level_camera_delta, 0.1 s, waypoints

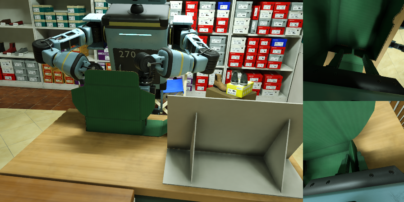R -245 450 922, -2 75 -66, -99 7 12, 23. L -23 420 927, 0 100 -1, 12 1 99, 58. Base. Camera 494, 1 37 93, 100 -2 0

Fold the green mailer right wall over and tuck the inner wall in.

R495510500499500509494 L501505500501500500501 B500500500
